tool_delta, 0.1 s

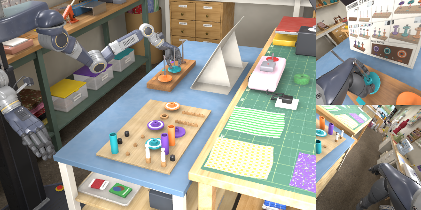R -402 635 919, 0 100 0, 85 0 -53, 96, tips 15 -12 123, 21 106 124, 4 106 125, -13 107 122, -28 104 102. L 52 744 1772, 14 95 -27, -89 0 -46, 17, tips 15 -24 124, 15 -70 126, 6 -42 71, -10 -39 63, -22 -39 58. Base. Camera 808, -2 48 88, 100 5 0

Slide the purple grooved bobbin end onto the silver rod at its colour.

R500500500500500500500 L501500497t500500500i500500500m500499502r500500501l500500500 B500500500
